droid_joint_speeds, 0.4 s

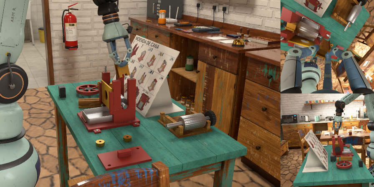R joints -25 -3 113 -25 61 128, 374 90 243, 16 -25 -95, -2 -97 25, 14, tips 0 -32 145, 6 4 143, -3 4 145. Torso joints 206. Base. Camera -23 -994 540, 38 86 -34, 92 -39 2

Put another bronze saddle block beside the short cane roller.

[-0.01, 0.04, 0.03, -0.05, -0.05, 0.11, 0.75, 0.000, 0.000, 0.000, 0.000, 0.000, 0.000, 0.000, 0.000, 0.000, 0.000, 0.000, 0.000, 0.000]
